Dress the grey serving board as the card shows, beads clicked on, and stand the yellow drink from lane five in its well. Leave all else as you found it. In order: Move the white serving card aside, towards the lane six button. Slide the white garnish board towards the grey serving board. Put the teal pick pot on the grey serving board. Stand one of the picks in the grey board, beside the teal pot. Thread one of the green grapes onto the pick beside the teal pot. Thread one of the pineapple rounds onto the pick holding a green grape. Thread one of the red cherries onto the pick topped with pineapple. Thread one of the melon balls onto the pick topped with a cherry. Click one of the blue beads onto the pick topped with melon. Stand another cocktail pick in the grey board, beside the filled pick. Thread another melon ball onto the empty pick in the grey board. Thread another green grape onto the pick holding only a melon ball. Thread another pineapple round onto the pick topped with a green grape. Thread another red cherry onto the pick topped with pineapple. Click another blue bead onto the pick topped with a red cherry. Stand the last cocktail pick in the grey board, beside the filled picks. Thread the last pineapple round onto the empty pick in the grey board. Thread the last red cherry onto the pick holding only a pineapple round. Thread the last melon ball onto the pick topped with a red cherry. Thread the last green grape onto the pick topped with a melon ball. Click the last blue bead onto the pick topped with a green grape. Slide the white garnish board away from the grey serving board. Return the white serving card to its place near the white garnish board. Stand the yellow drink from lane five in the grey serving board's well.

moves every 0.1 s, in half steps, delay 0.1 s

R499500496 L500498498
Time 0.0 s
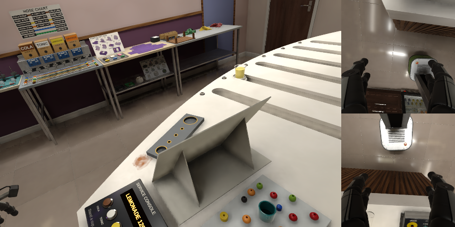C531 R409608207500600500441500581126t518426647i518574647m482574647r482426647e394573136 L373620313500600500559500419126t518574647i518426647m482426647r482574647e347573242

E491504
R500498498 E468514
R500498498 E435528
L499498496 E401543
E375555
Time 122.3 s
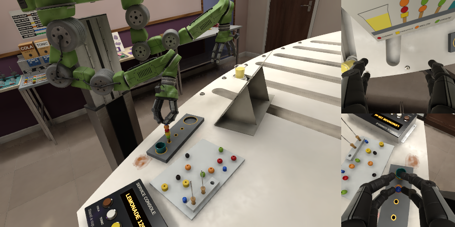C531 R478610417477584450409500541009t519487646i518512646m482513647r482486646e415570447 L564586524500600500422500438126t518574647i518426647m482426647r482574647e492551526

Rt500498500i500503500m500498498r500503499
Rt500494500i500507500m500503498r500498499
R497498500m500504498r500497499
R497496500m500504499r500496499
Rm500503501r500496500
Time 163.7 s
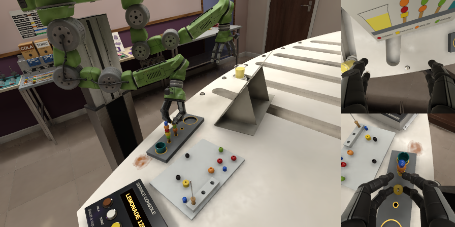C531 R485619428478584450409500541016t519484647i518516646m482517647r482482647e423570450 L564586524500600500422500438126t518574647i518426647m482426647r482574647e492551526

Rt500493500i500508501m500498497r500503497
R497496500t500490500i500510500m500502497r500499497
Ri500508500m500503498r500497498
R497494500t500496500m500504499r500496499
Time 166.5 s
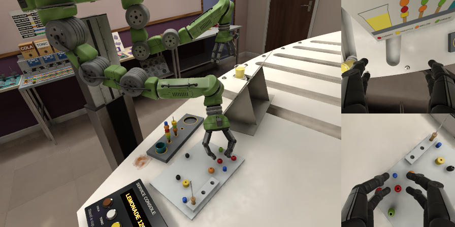C531 R529630381502584445400500497036t519474647i518526646m482526646r482474647e452569433 L564586524500600500422500438126t518574647i518426647m482426647r482574647e492551526

R499528499t500506498i500492498m500492498r500508498
R497534497t500502500i500497500m500498500r500502500
R497528500t500505499i500494499m500495499r500506499
R496518502t500499501i500502501m500502501r500498501
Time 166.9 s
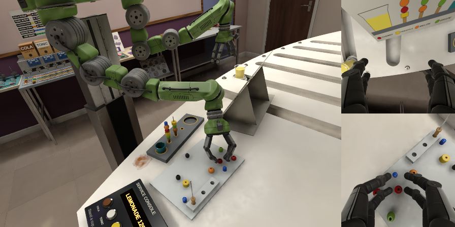C531 R529637381502584445400500497027t519479646i518521646m482521646r482479646e453570433 L564586524500600500422500438126t518574647i518426647m482426647r482574647e492551526

hold
hold
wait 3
R497500497t500505500i500496500m500496500r500504500
R497502497r500505500
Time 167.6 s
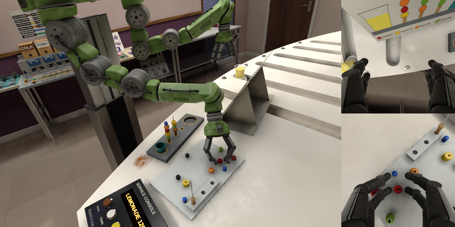C531 R529638381502584445400500497029t519478647i518523646m482522646r482477647e453571433 L564586524500600500422500438126t518574647i518426647m482426647r482574647e492551526

Rt500505500i500495500m500496500r500505500
Rt500504500i500495500m500496500r500505500
Rt500501500i500499500m500499500r500501500
R497494500t500504498i500494498m500494498r500506498
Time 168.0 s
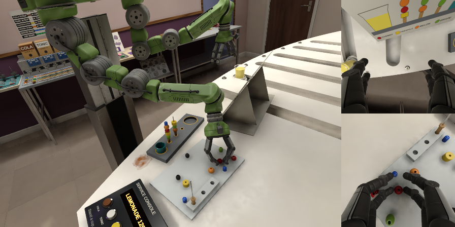C531 R529638381502584445400500497019t519483647i518518646m482518646r482482647e454571433 L564586524500600500422500438126t518574647i518426647m482426647r482574647e492551526

R496476502t500508497i500489496m500488496r500512495
R492456503500502500500t500511496i500484494m500483494r500517493
R477444517500506500500t500509496m500484493r500517493
R456446533501512501500t500504498i500494497m500486494r500515494
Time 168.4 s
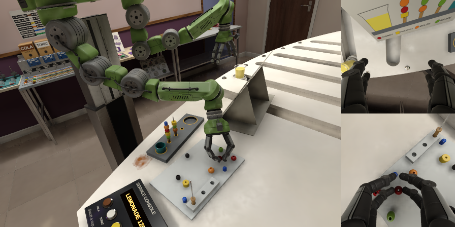C531 R529634381502584445400500497001t519491644i518508643m482516646r482485646e452570433 L564586524500600500422500438126t518574647i518426647m482426647r482574647e492551526

R442454545501516501500t500492503i500510504m500499501r500500501e463500523 Le503502500
R437462551500518500500
R434466554500518500500r500500501
R433470555500518503500
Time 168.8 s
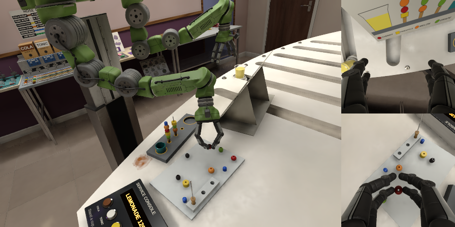C531 R517623391497584446400501508011t519486646i518513645m482517647r482483647e441572439 L564586524500600500422500438126t518574647i518426647m482426647r482574647e492551526

R436468552500520503500m500497500r500502500
R436468552500520503500r500503500
R436466552500520503500m500496499
R434468554500520503500r500504499
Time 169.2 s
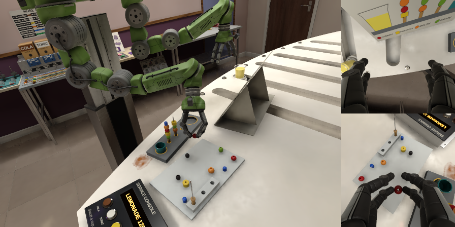C531 R504616402490584447402501520015t519485646i518515646m482517648r482483648e432571444 L564586524500600500422500438126t518574647i518426647m482426647r482574647e492551526

R434468554500520503500
R434468554500518503500
R436468552501518501500r500505498
R440470548500518503500m500496498
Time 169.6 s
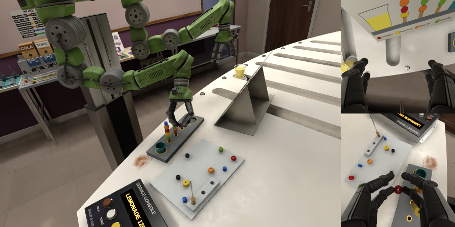C531 R493610412484584448405501531015t519485646i518515646m482516647r482483648e426569446 L564586524500600500422500438126t518574647i518426647m482426647r482574647e492551526

R452476537500516503500m500495498
R466484525500510503500r500505498
R481492512500506503500
R490498505
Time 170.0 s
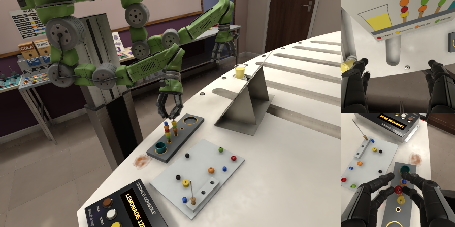C531 R483605420479584450408501540015t519485646i518515646m482516647r482484647e419564448 L564586524500600500422500438126t518574647i518426647m482426647r482574647e492551526

Rm500494498r500505498
hold
Rr500506497
R499498504
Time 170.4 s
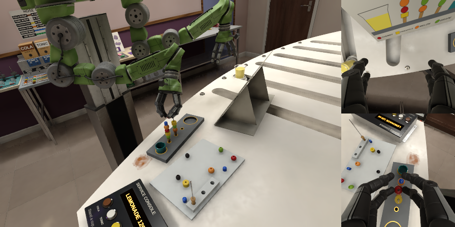C531 R482605421478584450409500541015t519485646i518515646m482516647r482484647e419563448 L564586524500600500422500438126t518574647i518426647m482426647r482574647e492551526

R505500518m500493497
R511502529r500506498
R514504532
R511504526
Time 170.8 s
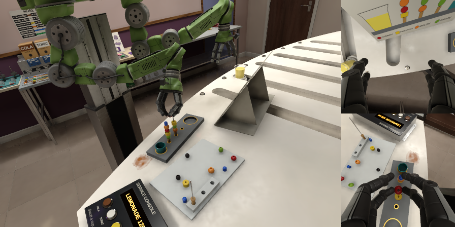C531 R484605425478584450409500541015t519485646i518515646m482516647r482484646e422562449 L564586524500600500422500438126t518574647i518426647m482426647r482574647e492551526

R506506517
R499510507m500493498
R496516502r500507499
R496522499
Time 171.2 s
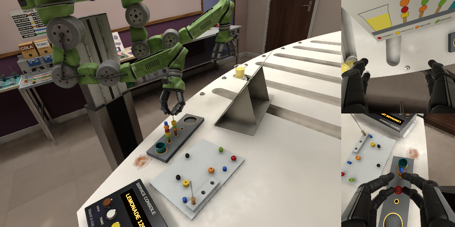C531 R485607428478584450409500541015t519485646i518515646m482516647r482484646e423563450 L564586524500600500422500438126t518574647i518426647m482426647r482574647e492551526

R497528497
R499528499m500492498r500508498
R497524500
R497518500
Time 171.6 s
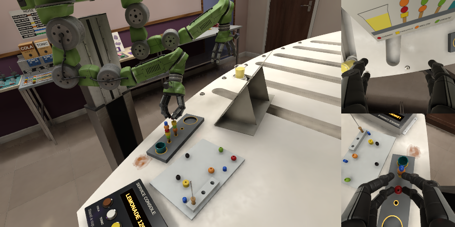C531 R485613428477584450409500541015t519485646i518515646m482516647r482484647e423567450 L564586524500600500422500438126t518574647i518426647m482426647r482574647e492551526

R497510500m500492497r500508497
hold
Rm500491497
hold
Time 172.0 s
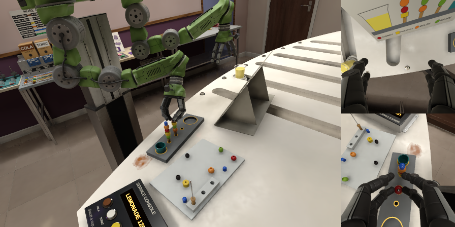C531 R485615428478584450409500541015t519485646i518515646m482516647r482484647e423569450 L564586524500600500422500438126t518574647i518426647m482426647r482574647e492551526

Rt500496500i500504500m500496497r500504497
R497498500t500490500i500510500m500503497r500497497
R497496500m500505497r500495497
Rm500506498r500494498
R496494499m500506500r500494500
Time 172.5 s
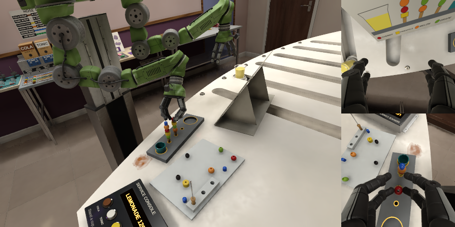C531 R486614428478584450409500541032t519476646i518523646m482519644r482481644e423568450 L564586524500600500422500438126t518574647i518426647m482426647r482574647e492551526

R496488499m500505502r500495502
R500476497
R507458490500498500500m500502502r500498502
R517456475500494500500
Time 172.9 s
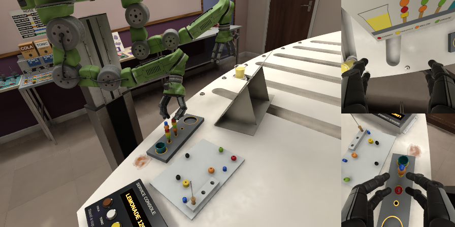C531 R486612428478584450409500541034t519475646i518525646m482524646r482476646e423567450 L564586524500600500422500438126t518574647i518426647m482426647r482574647e492551526

R538484448500488500500
R555518426500484500500
R566532414500480500500e546530477
R567534412500478497500
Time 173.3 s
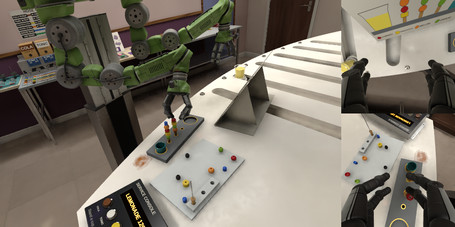C531 R495610416481584449406499533035t519475646i518525646m482525647r482475647e431568447 L564586524500600500422500438126t518574647i518426647m482426647r482574647e492551526

R566534414500478497500
R566532414500478497500
R566532414500478497500
R566532414500478494500
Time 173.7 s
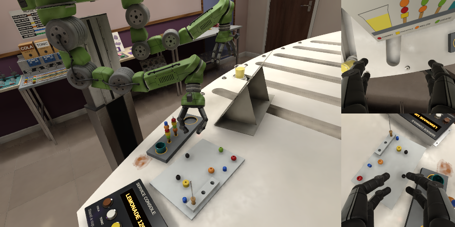C531 R510617398488584447402498519035t519475646i518525646m482525647r482475647e442570440 L564586524500600500422500438126t518574647i518426647m482426647r482574647e492551526

R566532414500478494500
R566534414498478496500
R562534418500480497500
R554532430500482497500
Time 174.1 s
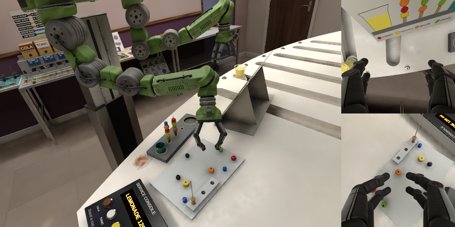C531 R522623382495584446400499507035t519475646i518525646m482525647r482475647e450569434 L564586524500600500422500438126t518574647i518426647m482426647r482574647e492551526

R536530452501486496500
R520528472
R507518490498496496500
hold
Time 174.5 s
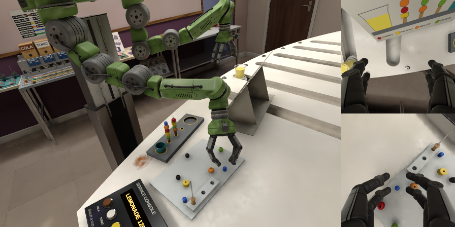C531 R531630371500584446400499498035t519475646i518525646m482525647r482475647e458565428 L564586524500600500422500438126t518574647i518426647m482426647r482574647e491551526

hold
hold
R496516499t500503500i500497500m500496500r500504500
R496532499t500504500i500496500m500495500r500505500
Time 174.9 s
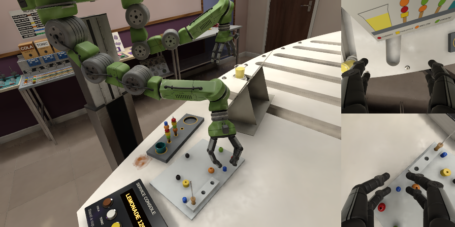C531 R531630371502584445400500497035t519475646i518525646m482525647r482475647e457566428 L564586524500600500422500438126t518574647i518426647m482426647r482574647e492551526

R496536502t500504500
R499526501t500501500m500497499r500503499
R496514502t500505499i500492498m500492498r500509498
Rt500501500i500499500m500498500r500502500
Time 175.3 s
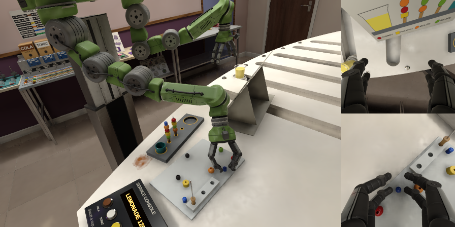C531 R532638371501584445400500497027t519479646i518521646m482520646r482480646e458566428 L564586524500600500422500438126t518574647i518426647m482426647r482574647e492551526

R494500500t500505498i500494498m500494498r500507498
Rt500499501i500502501m500504501r500496501
Rt500501501i500500501m500500501r500501501
Rt500502502i500498502m500499502r500502502
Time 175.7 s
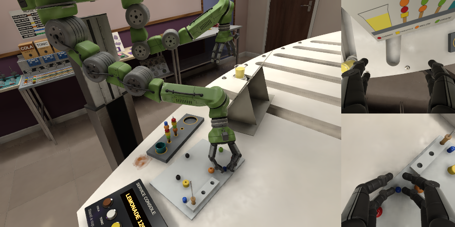C531 R531638371502584445400500497020t519482646i518518645m482517645r482484646e458566428 L564586524500600500422500438126t518574647i518426647m482426647r482574647e492551526

R496500499t500504501i500497501
Rt500505500i500495500m500496500r500503500
R496500502t500504499i500496499m500495499r500505499
R496500502t500506497i500492496m500491496r500510496
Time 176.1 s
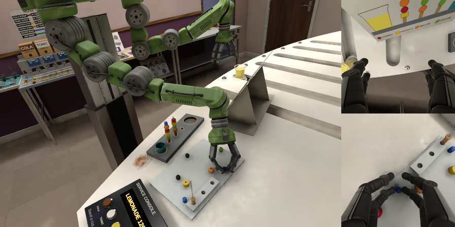C531 R531638371502584445400500497013t519486647i518515647m482515647r482486647e458567428 L564586524500600500422500438126t518574647i518426647m482426647r482574647e492551526

R496496502t500501500i500499500m500498500r500501500
R494478500m500498500
R492456503
R478444518501504499500m500497499r500501499
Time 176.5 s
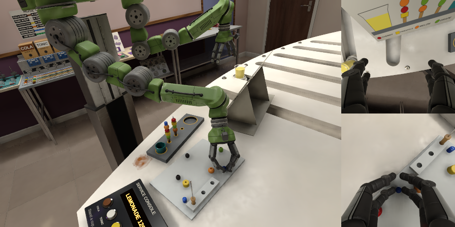C531 R531635371502584445400500497009t519488647i518512646m482515647r482486647e457567428 L564586524500600500422500438126t518574647i518426647m482426647r482574647e492551526

R462446536500510500500m500497499r500502499
R447456549500514500500m500497499
R441464555501516501500m500497499r500503499
R439470558500516503500
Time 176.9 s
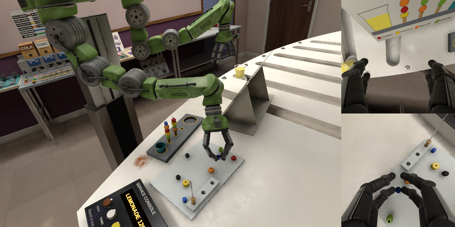C531 R525626378500584446400501502009t519488647i518513646m482514647r482486647e450570432 L564586524500600500422500438126t518574647i518426647m482426647r482574647e492551526

R440470559500516503500m500496499
R440472559500518503500r500503498
R439472558500518503500
R439472558500518503500r500504498
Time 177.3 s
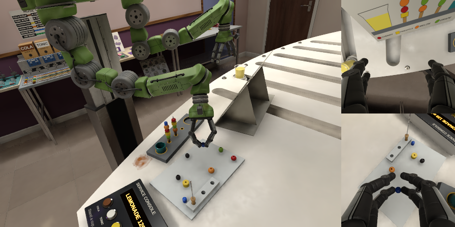C531 R511619391493584446401501514009t519488647i518513646m482513647r482486647e438573440 L564586524500600500422500438126t518574647i518426647m482426647r482574647e492551526

R439470558501518501500
R439470558500518500500
R439470558500518503500m500496498
R440472559500516503500r500505499
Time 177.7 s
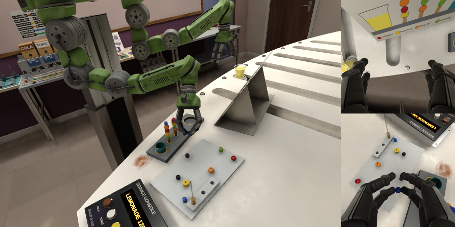C531 R499613403488584448403502525009t519488647i518513646m482513647r482486646e429572444 L564586524500600500422500438126t518574647i518426647m482426647r482574647e492551526

R440472559500516503500
R441472555500516503500
R445474550500516503500r500505499
R455480540500514503500r500505499
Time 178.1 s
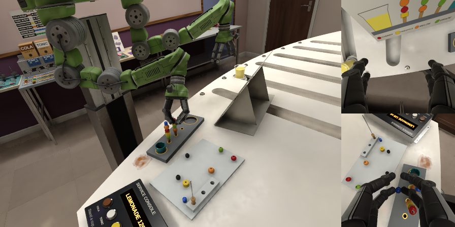C531 R487607415482584449406501535009t519488647i518513646m482514647r482486647e421567447 L564586524500600500422500438126t518574647i518426647m482426647r482574647e492551526

R467486530500510503500m500495499
R482492513r500506498
R493498505
R497500500501502501500
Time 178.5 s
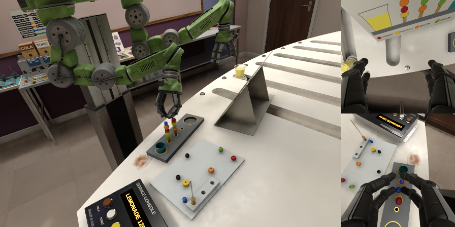C531 R482605420478584450408500540009t519488647i518513646m482514647r482487647e419564448 L564586524500600500422500438126t518574647i518426647m482426647r482574647e492551526

Rm500494498
hold
hold
Rm500494497
